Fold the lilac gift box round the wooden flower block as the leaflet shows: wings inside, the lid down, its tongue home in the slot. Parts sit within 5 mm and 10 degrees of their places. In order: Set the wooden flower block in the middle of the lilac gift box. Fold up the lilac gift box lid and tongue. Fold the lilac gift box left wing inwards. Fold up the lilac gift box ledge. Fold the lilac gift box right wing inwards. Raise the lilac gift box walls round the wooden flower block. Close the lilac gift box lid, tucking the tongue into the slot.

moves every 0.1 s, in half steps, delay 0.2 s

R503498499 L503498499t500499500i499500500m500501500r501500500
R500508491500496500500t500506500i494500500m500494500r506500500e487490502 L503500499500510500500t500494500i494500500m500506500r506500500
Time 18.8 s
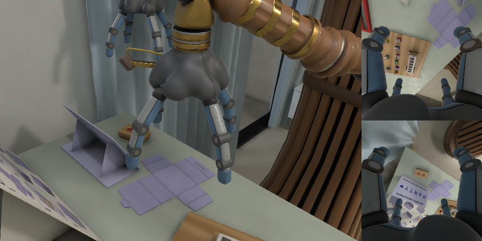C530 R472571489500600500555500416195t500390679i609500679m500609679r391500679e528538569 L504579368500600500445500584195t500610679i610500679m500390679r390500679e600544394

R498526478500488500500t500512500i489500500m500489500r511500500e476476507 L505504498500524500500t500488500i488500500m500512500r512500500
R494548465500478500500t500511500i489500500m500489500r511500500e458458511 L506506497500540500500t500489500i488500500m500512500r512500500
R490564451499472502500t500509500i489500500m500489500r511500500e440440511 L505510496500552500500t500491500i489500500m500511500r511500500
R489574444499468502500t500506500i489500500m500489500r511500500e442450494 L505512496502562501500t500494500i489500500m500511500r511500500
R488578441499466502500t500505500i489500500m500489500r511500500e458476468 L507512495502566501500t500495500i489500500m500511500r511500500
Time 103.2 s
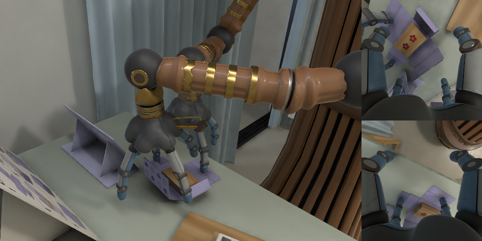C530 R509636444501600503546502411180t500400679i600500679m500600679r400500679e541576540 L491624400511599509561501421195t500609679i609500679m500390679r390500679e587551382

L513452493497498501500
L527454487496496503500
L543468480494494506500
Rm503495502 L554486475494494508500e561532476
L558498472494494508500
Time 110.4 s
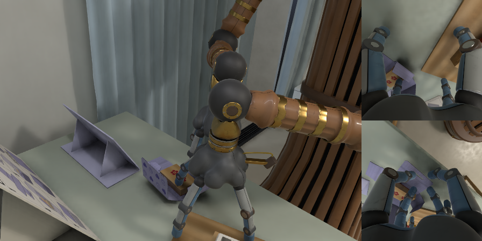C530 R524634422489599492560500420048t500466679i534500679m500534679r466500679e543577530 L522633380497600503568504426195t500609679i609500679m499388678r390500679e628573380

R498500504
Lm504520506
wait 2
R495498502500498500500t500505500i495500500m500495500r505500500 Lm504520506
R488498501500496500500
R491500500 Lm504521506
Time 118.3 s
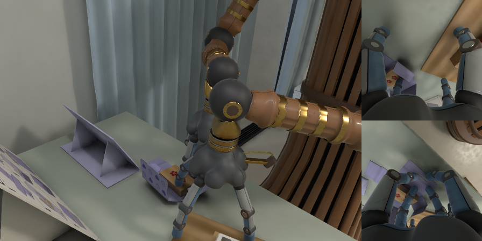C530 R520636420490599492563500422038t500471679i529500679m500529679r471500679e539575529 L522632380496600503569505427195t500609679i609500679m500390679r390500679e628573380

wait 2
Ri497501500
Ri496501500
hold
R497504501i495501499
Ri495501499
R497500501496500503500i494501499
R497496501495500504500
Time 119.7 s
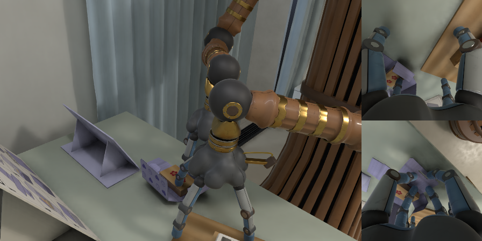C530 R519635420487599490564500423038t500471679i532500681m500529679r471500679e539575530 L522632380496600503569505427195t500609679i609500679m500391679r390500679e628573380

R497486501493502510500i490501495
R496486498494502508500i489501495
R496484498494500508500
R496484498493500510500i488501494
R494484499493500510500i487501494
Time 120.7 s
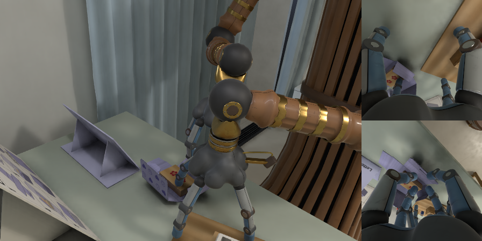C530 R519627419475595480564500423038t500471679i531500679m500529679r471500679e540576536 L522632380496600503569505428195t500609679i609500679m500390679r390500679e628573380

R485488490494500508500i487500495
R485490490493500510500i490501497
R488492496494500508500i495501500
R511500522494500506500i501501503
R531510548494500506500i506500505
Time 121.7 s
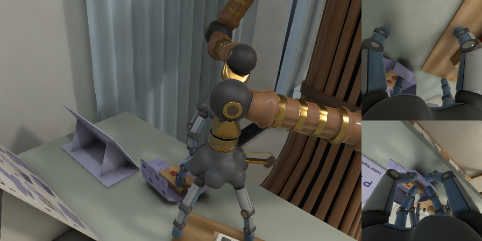C530 R519629429466590472563500423038t500471679i526500678m500529679r471500679e541574551 L522632380496600503569505427195t500609679i609500679m500390679r390500679e628573380

R486504497m501500500
R490494490i501500500
R490488490e504506484 Lm506517506
R490484490
R491484491
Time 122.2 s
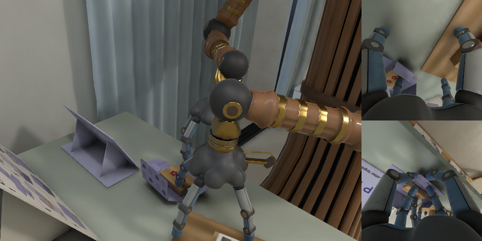C530 R514632429466590472564500423038t500471679i529500679m500529679r471500679e539573553 L522632380496600503569505427195t500609679i609500679m500391679r390500679e628573380

R494490494
hold
Lm506517505
Ri499500500
R500498500
R493490496
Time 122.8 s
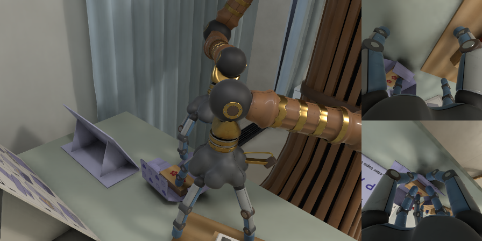C530 R512630428466590472564500423038t500471679i529500679m500529679r471500679e539573551 L522632380496600503568505427195t500609679i609500679m500390679r390500679e628573380

R487482491 Lm506517504
R482478488
R477476483
R474476481
R470478479
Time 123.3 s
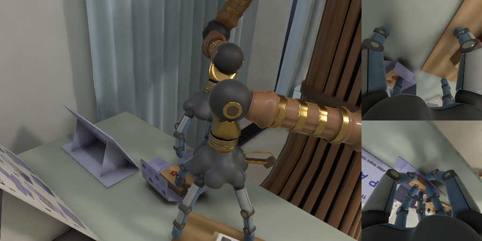C530 R509626425466590472564500423038t500471679i529500679m500529679r471500679e538573549 L522632380496600503569505427195t500609679i609500679m500390679r390500679e628573380

R469480477498500504500
R468484476494500506500i498499499
R470488479494500508500
R474492481493500510500
R475496482493500510500
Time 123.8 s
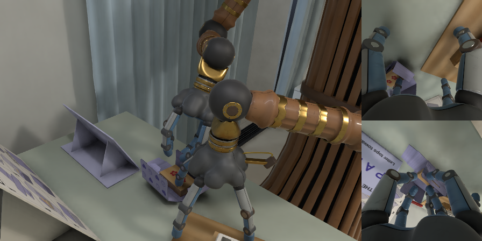C530 R501622420465589471563500423038t500471679i530500680m500529679r471500679e534572543 L522632380496600503568505427195t500609679i609500679m500390679r390500679e628573380

R478502481494500508500i498499499
R481508485494500506500i497499499
R482514488495500504500i494499498
R487518491
R492522494 Lm506517506
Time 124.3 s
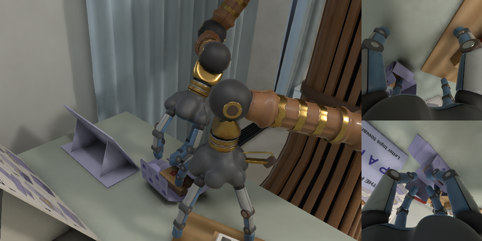C530 R494621415459585467563500423038t500471679i529500678m500529679r471500679e533571541 L522632380496600503569505427195t500609679i609500679m500390678r390500679e628573380

R497522496i501500501
R500520500499500502500i503501501
R505512503i505501502
R508510506i508501504
R515506510i511501505
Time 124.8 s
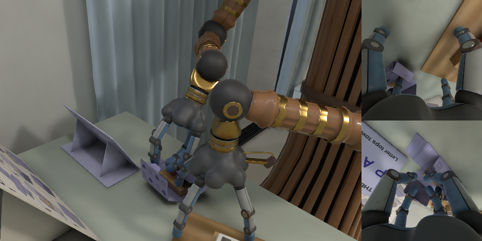C530 R493626413459585466563500423038t500471679i520499675m500529679r471500679e533572541 L522632380496600503569505427195t500609679i609500679m500390679r390500679e628573380

R520504513i515501507 Lm506517505
R523506517500500500500i518501507
R525508518501500498500i520502508
R521512516502500496500i523502509
R517516514502500496500i524502509
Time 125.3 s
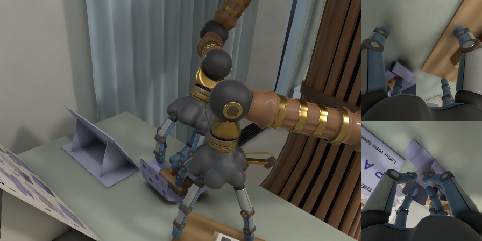C530 R497626417459584466563500423038t500471679i518499674m500529679r471500679e535572544 L522632380496600503568505427195t500609679i609500679m500390679r390500679e628573380

R511518508504500497500i523502508e512506499
R505514503504500497500i516503505e509506496
R505494503e500500496
R507476504501502498500i503502501
R511464508502502496500i499501500
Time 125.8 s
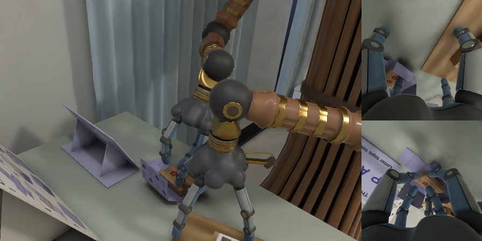C530 R500628419462587469564500423038t500471679i540500683m500529679r471500679e537573545 L522632380496600503568505427195t500609679i609500679m500390679r390500679e628573380

R517460514502500496500i495500499
R524462519i493499498
R526468523i491499497
R517482516i491499497
Lm505516504
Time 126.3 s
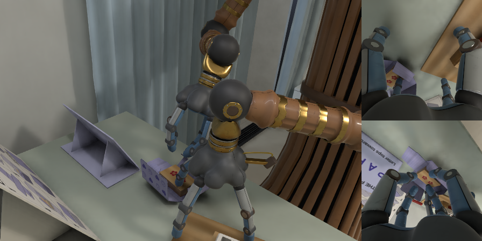C530 R505619423464588470563500423038t500471679i537501682m500529679r471500679e536573546 L522632380496600503568505427195t500609679i609500679m500390679r390500679e628573380

R502500501
Ri498499499
hold
R500500500501500498500
R493498505499498493500
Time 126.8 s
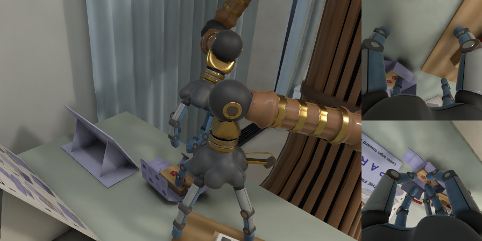C530 R506617424464588470563500423038t500471679i529500679m500529679r471500679e537572548 L522633380496600503568505427195t500609679i609500679m500390678r390500679e628573380

R486498513497496485500
R476498519496494478500
R469498524495492472500
R465496527493492467500 Lm506517506
R464496528492492464500
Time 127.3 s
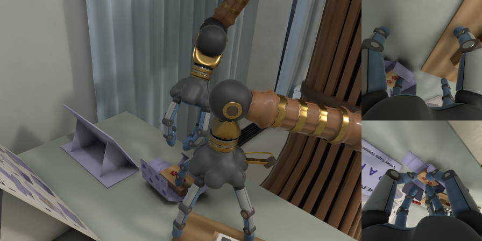C530 R503617426474591468565492424038t500471679i529500679m500529679r471500679e535571551 L522633380496600503568505427195t500609679i609500679m500390678r390500679e628573380

R465496527492490464500
R463498528492490464500
R459504526491490466500
R457516520492492468500
R457542504496494478500
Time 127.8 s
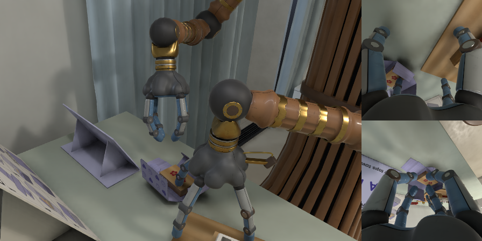C530 R494617434509591460564464432038t500471679i529500679m500529679r471500679e530566556 L522632380496600503568505427195t500609679i609500679m500390679r390500679e628573380

R459564487499498490500 Lm505516505
R473568483499500497500
R491558488
R501542494
R505526496
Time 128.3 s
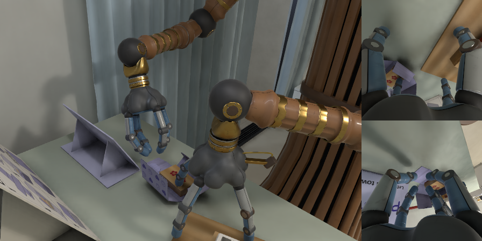C530 R484630433525588458560453436038t500471679i529500679m500529679r471500679e524564550 L522632380496600503568505427195t500609679i609500679m500391679r390500679e628573380

R507510495
R510502490
R512500486
R511500488t500496502
R509500491t500496502
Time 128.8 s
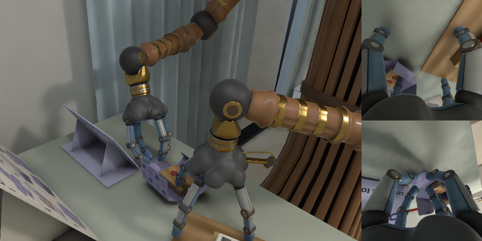C530 R485635431523588458560453435035t500474677i529500679m500529679r471500679e525565548 L522632380496600503568505427195t500609679i609500679m500391679r390500679e628573380

R507500495t500496502 Lm505515505
Rt500497502 Lm505515504
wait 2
R506502497
hold
R506498497
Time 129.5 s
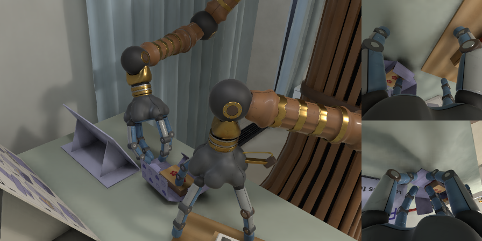C530 R486634430523588459560454435038t500471679i529500679m500529679r471500679e525565547 L522632380496600503568505427195t500609679i609500679m500391679r390500679e628573380

R505494496 Lm506515505
R505492496
R505488496t500501500
R507486495
R507486495t500504498 Lm505515505
R508486493t500506498
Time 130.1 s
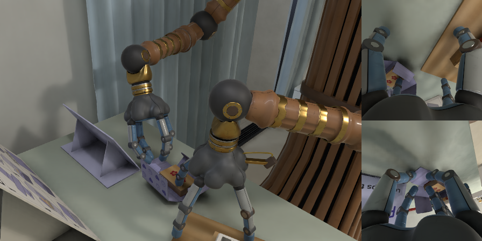C530 R486633429523588459560454435042t500467681i529500679m500529679r471500679e525565547 L522632380496600503568505427195t500609679i609500679m500390679r390500679e628573380

R510488490t500507497
R513490489t500508497
R511492492t500509496
R496500507t500509496
R482510525e494494511
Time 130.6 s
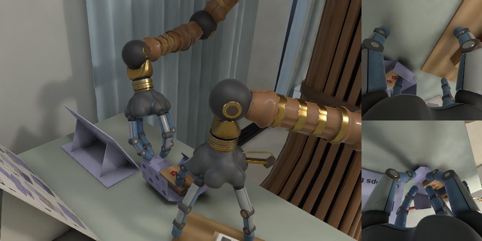C530 R487629428523588459560454435042t500467681i529500679m500529679r471500679e525565547 L522632380496600503568505427195t500609679i609500679m500391679r390500679e628573380

R479520527t500501500
R484524521t500497502
R495522509t500496502
R504512497
R509504491
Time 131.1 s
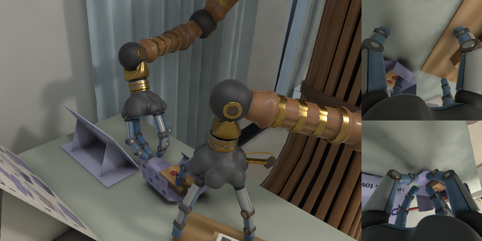C530 R484632433523588458560453435035t500474678i529500679m500529679r471500679e525564549 L522632380496600503568505427195t500609679i609500679m500390679r390500679e628573380

R510500490
R510496490
R509490491t500499500
R510486490
R513484489
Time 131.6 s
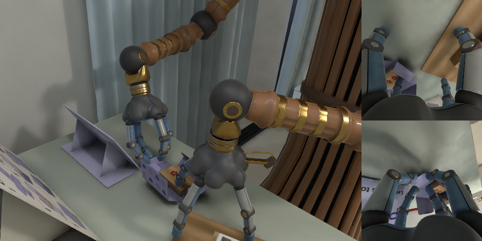C530 R485634431523588458560453435037t500472679i529500679m500529679r471500679e525565548 L522632380496600503568505427195t500609679i609500679m500390679r390500679e628573380

R515482485
R517482482 Lm504515505
R514490487t500502500
Rt500502500
R503500499 Lm504515505
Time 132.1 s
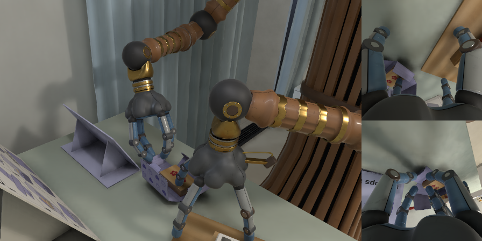C530 R488630428523588458560454435039t500470679i529500679m500529679r471500679e525565547 L522632380496600503568505427195t500609679i609500679m500391679r390500679e628573380

Lm504515505
Lm504515504
hold
R502510501
R502520501
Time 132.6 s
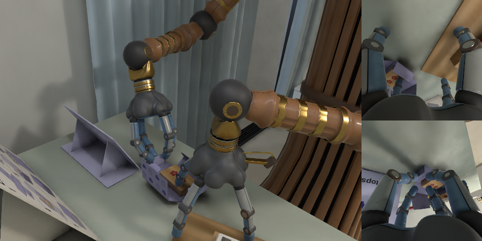C530 R488629427523588458560453435037t500472679i529500679m500529679r471500679e525565547 L522632380496600503568505427195t500609679i609500679m500390679r390500679e628573380

R503520499
R504514497
R505506496
R506496492
R507488490t500499500
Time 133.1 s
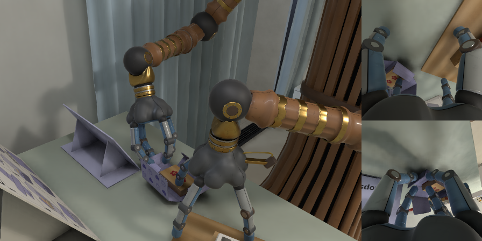C530 R489633427523588458560453435038t500472679i529500679m500529679r471500679e526566546 L522632380496600503568505427195t500609679i609500679m500390678r390500679e628573380

R509484491501500498500 Lm504514505
R510480490505500496500t500500499
R511478488
R513476484502500496500t500502499e480486487
R514476483502500496500t500502499
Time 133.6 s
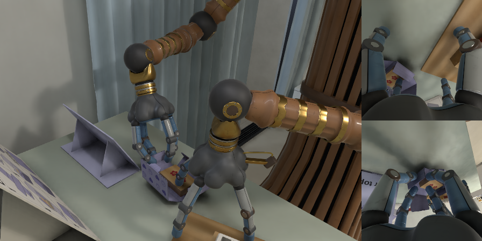C530 R490630425525588460559453435040t500469679i529500679m500529679r471500679e524565544 L522632380497600503568505427195t500609679i609500679m500390679r390500679e628573380

R518478480503500495500
R519480476t500502500
R519482476501500498500t500502500
R521484477
R521488477497500496500
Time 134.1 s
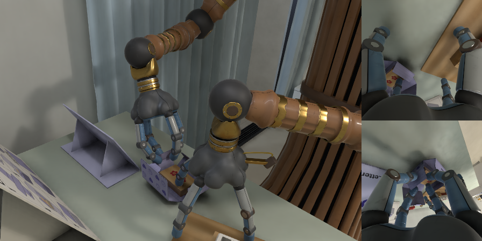C530 R495624419528588462558453433039t500471679i529500679m500529679r471500679e520562541 L522632380497600503568505427195t500609679i609500679m500390679r390500679e628573380

R519490478494500494500t500502499 Lm504515506
R522492476492498494500
R523496474492498494500
R521506477493500496500t500501500
R517514484
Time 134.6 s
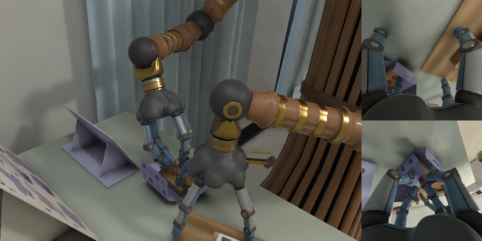C530 R500621412531586459556448436037t500472678i529500679m500529679r471500679e521563537 L522632380496600503568505427195t500609679i609500679m500390679r390500679e628573380

R515518490498500499500t500500501 Lm504515505
R508518493t500499501 Lm504515504
R504520497501500498500t500498501
R499520502502500496500
R496512507502500496500
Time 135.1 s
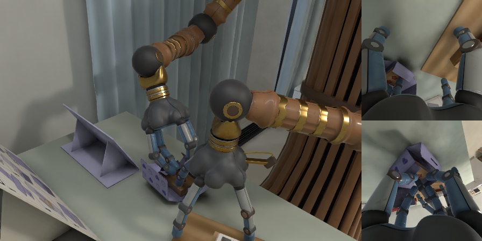C530 R504625409533584457556446437036t500473679i529500679m500529679r471500679e523565535 L522632380496600503568505427195t500609679i609500679m500390680r390500679e628573380

R493504510502500496500t500496501 Lm505515504
R486500513504500497500t500494502
R482498517504500497500t500492503e481488501
R479500518504502497500t500492503e481486501
R481504519505500498500t500492503
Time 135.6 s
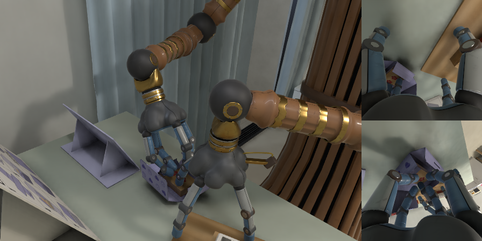C530 R502627410535584459554446436033t500476677i529500679m500529679r471500679e522564534 L522632380496600503568505427195t500609679i609500679m500390679r390500679e628573380

R483508518504500500500t500493503
R485510515504500502500t500492503
R489512512504500502500
R491514509504500502500t500493503 Lm504516505
R494512506
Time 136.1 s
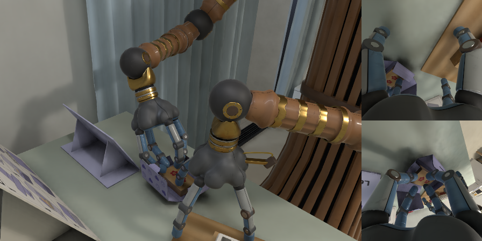C530 R497628415535586462553449433040t500469679i529500679m500529679r471500679e519562535 L522633380496600503568505427195t500609679i609500679m500390678r390500679e628573380

R497506505501500503500t500499500
R504486502500500504500t500501500
R507466499502500505500t500502499r499497500
R501458507502500505500t500502499r500499500
R491458516502500505500t500503499
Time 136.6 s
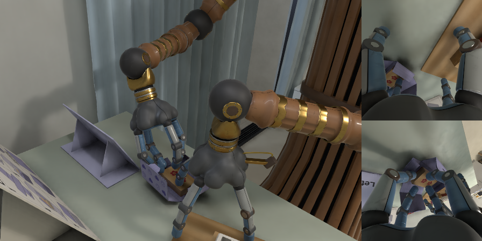C530 R496628416533587463555451432042t500467680i529500679m500529679r471500679e519562535 L522632380496600503568505427195t500609679i609500679m500390678r390500679e628573380

R485464524500498504500t500503499
R480470525 Lm504516506
R486482517
hold
hold
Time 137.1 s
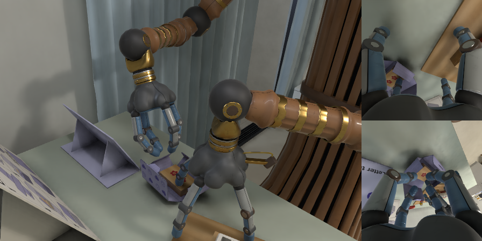C530 R492619421530588464557453432038t500471679i529500679m500529679r471500679e518560540 L522632380496600503568505427195t500609679i609500679m500390679r390500679e628573380

Lm504516505
R502498501
R502498505t500497500i503500500m500503500r497500500 L506514506
R499492522t500492500i509500500m500508500r491500500 L507500504491502488500
R501488541500502500500t500486500i514500500m500514500r486500500e505500532 L510482503491500488500
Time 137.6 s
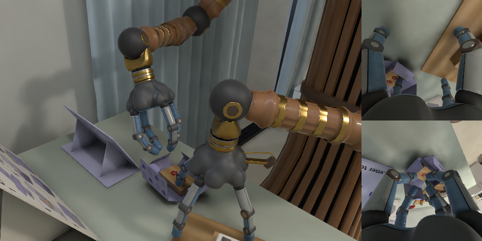C530 R492618421530588464557453433038t500471679i529500679m500529679r471500679e517560540 L522632380496600503568505427195t500609679i609500679m500390679r390500679e628573380

R505484562503510499500t500483500i517500500m500517500r483500500 L507458504493498492500m503514504
R510486574504518500500t500482500i519500500m500519500r482500500 L500436509496496495500m501507502
R519494562506524501500t500483500i519500500m500519500r481500500 L488430527496500498500m497491497
R524506545509530500500t500483500i519500500m500519500r481500500 L472440548498506499500m497486496
R526510532509534500500t500483500i519500500m500519500r481500500 L458454561500508500500m497487496e439470487
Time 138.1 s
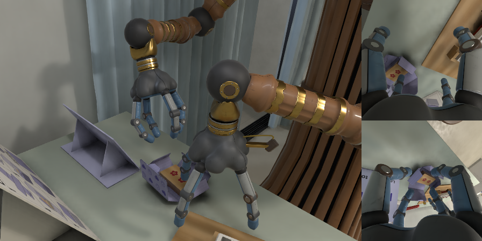C530 R493615436526589463550455426080t500449679i549500679m500549679r451500679e523563552 L522622382499600501570501429184t500609679i609500679m504405684r390500679e626572379

R525510529509534500500t500482500i519500500m500519500r481500500 L452466568501510498500m498492497
R525510529509532500500t500482500i519500500m500519500r481500500 L449476570
R525510529511532501500t500482500i519500500m500519500r481500500 L449486570500504500500
R525510529510534503500t500482500i519500500m500519500r481500500 L453498563
R527510530508534502500t500482500i519500500m500519500r481500500 L459508551
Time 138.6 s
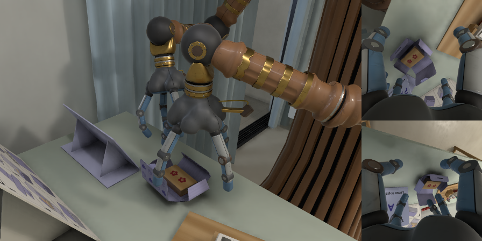C530 R498618445514592463524461411136t500422679i577500679m500578679r423500679e539571559 L510612399501600500565500424195t500609679i609500679m500390679r390500679e611565378

R527510530509534500500t500482500i518500500m500518500r482500500 L477520531
R525508529511532501500t500485500i518500500m500517500r482500500 L493528512
R526508528511532501500i512500499 L502522501
R525508529509532500500t500493500
R523508526508530502500t500496499e511494522 L503500499501500503500
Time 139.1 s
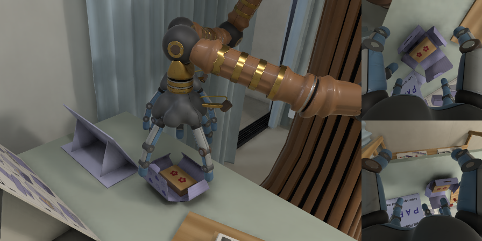C530 R504621453501595468495468405193t500394679i607500679m500607679r393500679e554577563 L502616409501600500565499424195t500609679i609500679m500390679r390500679e601562382

R520508522508526502500t500499500e488484527
R515506519506520501500t500501500e483486523
R511504513504514500500t500501500e488490514
Re491494504
R504498500
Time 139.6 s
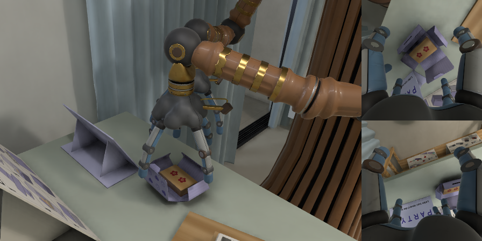C530 R508623460492596475472474408195t500390679i610500679m500609679r390500679e557575570 L502617409500600500565500424195t500609679i609500679m500390679r390500679e602562383

hold
L503498499
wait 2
L503516499500502500500
L504534497
L504552497500502500500
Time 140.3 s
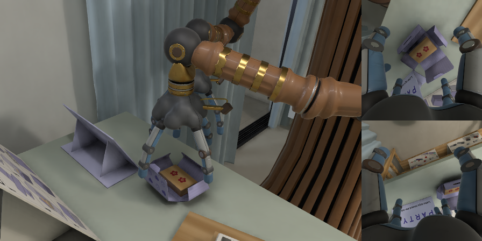C530 R509623460492597476470474408195t500390679i610500679m500609679r390500679e556574571 L502617409500600500565500424195t500609679i609500679m500390679r390500679e602562383

L503562499
L502560501
L503550499
L503534499
L504522500
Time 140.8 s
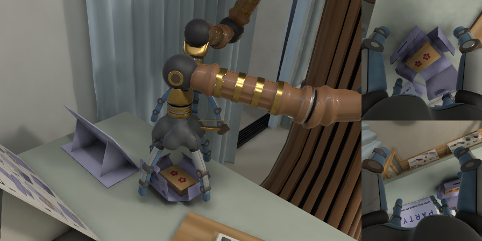C530 R509623460492597476470474408195t500390679i610500679m500609679r390500679e556574571 L502632409501600500563500423195t500609679i609500679m500390679r390500679e603565385

L504510500
hold
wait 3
Lt500497500i494500501m500505501r506500501
Lt500482505m500518505r507500501
Lt500481505i494500501m500518505r507500501
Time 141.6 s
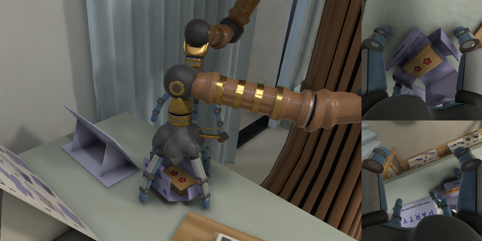C530 R509623460492597476470474408195t500390679i610500679m500609679r390500679e556574571 L502637409500600500564500423195t500609679i609500679m500390679r390500679e604566387

Lt500482504i494500500m500518504r507500501
Lt500489502i494500501m500515503r507500501
L502500501t500489501i494500500m500514501r507500500
Lt500488501i494500500m501518502r506500500
Lt500489500i494500500m501518501r506500500
